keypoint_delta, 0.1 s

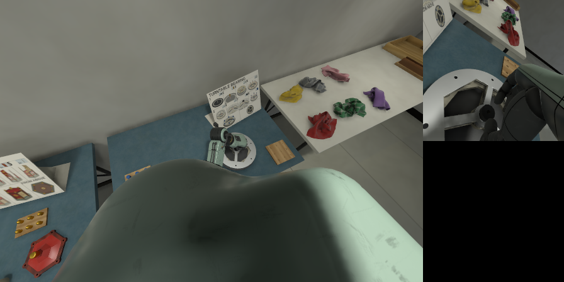R 149 805 383, 0 100 0, 97 0 25, 18, tips 22 30 129, 23 82 130, 7 52 89, -13 48 79. Base. Camera 1678, 0 89 46, 100 0 0

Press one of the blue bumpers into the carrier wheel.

R466500501506500497494500503t500501500i500497500m500500500r500500500 B500500500
